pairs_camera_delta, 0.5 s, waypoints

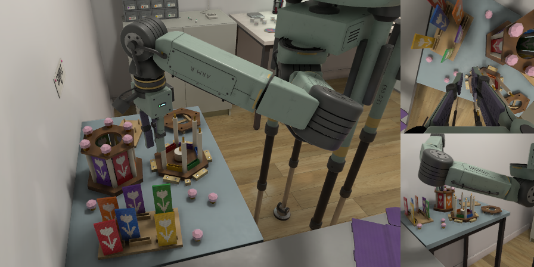R -102 19 705, 1 81 59, -61 -47 64, 18. Base. Camera 617, -1 -81 -59

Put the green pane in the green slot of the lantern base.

position x=+10 y=+66 z=-38 rotation rx=-0.5 ry=+22.7 rz=+16.2 | base forward=+0 left=+0 turn_left=+0.0
